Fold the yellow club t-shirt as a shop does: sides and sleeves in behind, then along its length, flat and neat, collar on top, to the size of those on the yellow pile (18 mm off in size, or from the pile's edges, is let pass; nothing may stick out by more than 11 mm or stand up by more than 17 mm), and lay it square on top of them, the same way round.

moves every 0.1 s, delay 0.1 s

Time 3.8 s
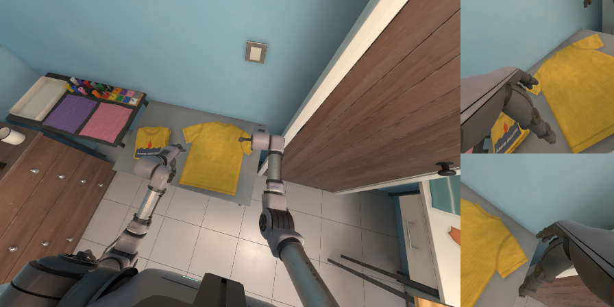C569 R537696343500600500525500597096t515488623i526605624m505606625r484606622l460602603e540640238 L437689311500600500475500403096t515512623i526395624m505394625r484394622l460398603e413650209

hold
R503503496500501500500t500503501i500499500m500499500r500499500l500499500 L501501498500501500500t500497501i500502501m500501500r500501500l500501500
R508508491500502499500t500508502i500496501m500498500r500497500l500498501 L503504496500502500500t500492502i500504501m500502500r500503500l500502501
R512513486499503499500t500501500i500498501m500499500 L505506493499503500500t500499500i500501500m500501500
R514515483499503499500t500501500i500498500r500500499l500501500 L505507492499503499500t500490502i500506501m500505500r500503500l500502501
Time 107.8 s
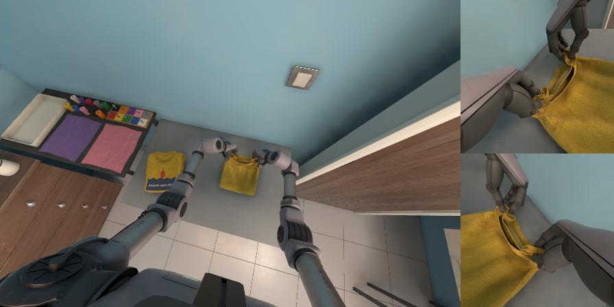C569 R538715319486598483471513595000t516547620i522561626m505561626r489553622l470554609e552644228 L502716328505597478431488428000t516453622i522440626m505442626r489450621l471449610e447645254

R500507500 L500506500
R501507500500499500500 L500506500
R501505500t503523486i498479491m500487494 L500505500
R500502500501500500500t502518491i499482493m500488495 L500503500501499500500t503479489i498521492m500511495r500498500l500498500
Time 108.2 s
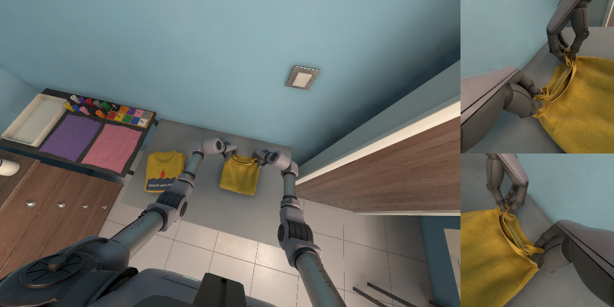C569 R538718319486598483470513595000t516547620i522561626m505561626r489553622l470554609e553643230 L502718328505597478431488428000t516453622i522440626m505442626r489450621l471449610e447645254

R499501500502500500500t502516492i499483494m500489496 L501501500502499500500t501496498i499511496m500505497r500495500l499495500
R499501500503500499500t501510496i499487496m500491497r500501500l500501500 L501501500502500500500t499511503i500502499m500499499r499492500l499494500
R499501501503500499500t499497501i499493498m500496498r500504500l499505500 L501501501503500499500i500503499m500501499r500495500
R499500502503500500500t499487504i500500499m500500499r499508500l498508500 L501500502503500499500t499514502i500499499m500497499r499494500l499495500
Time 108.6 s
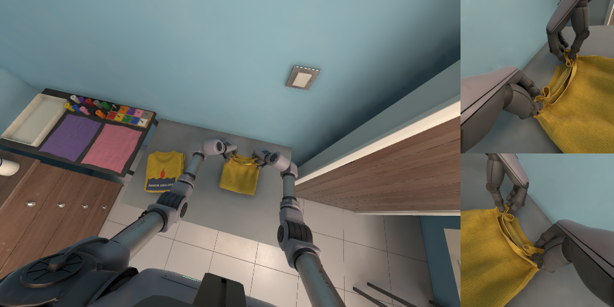C569 R538718320487598486471509595000t516546621i522560626m505560626r489555622l470556609e552644228 L503718328506598482432490427003t515461624i521442626m505442625r488443621l470443610e447646253

R499500502503500500500i500499500m500499499r500505500l499505500 L501500501503500499500t500506501i500499500m500499500r500498500
R500500503t499485503i500504501m500503500r499506500l499505500 L502500502t500505500i500496500m500496500r500495500l499495500
R499500503502500499500t499495501i500501501m500501500r500501500l500501500 L502501502502500499500t501500500i500498500m500498500r500498500
R500500504503500499500t500495500i500504500m500504500r500504500l499504500 L502500503503500499500t500503500i500495500m500495500r500495500l499495500
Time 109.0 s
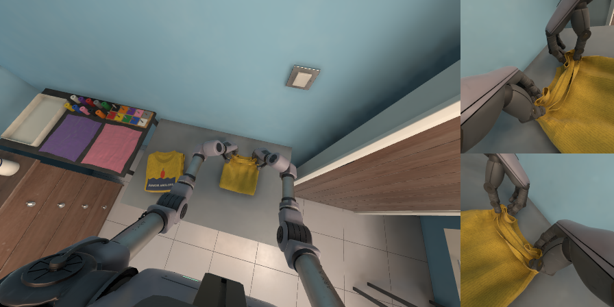C569 R538718321487599489471507595014t515532625i522561626m505561625r488561622l469562609e552644228 L503718329507599484432493427013t515468625i522440625m505440625r488439621l469439610e447646253

R500500503503500500500t500501500i500500499m500501500r500500499l500501500 L502500502503500499500t500501500i500498500m500499500r500499500l500498500
R500500503503500500500t500498500i500504500m500503500r500503500l499503500 L501500502503500500500t500504500i500496500m500496500r500496500l499496500
R500500504503500500500t500495500i501506500m500506500r499506500l499505500 L501500503502500500500t500506500i501495500m500495500r499494500l499495500
R500500504 L501500504502500499500
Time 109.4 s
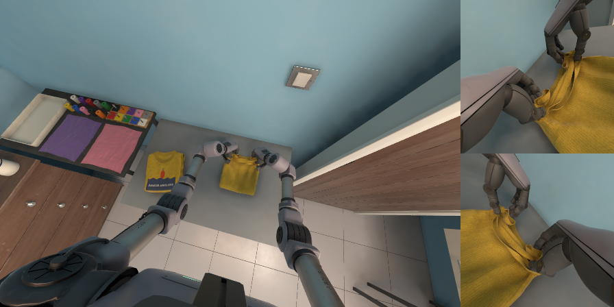C569 R538719323488599494471502596020t515529625i522565626m505565625r488565622l468566610e551644228 L504718330508599489432497427021t515471624i522435625m505435625r488435621l468433610e447646252

R501500505501500499500t500500499i500499500m500499500r500499500l500499500 L501500506t500501500i500499500m500499500r500499500l500500499
R502500508501500499500t500499500i500501500m500501500r500501500l500501500 L502500508501500500500t500501500i500498500m500498500r500499500l500499500
R502500509502500500500t500498500l500502500 L502500510501500500500t500501500
R503500510i500503500m500503500r500503500 L503500510
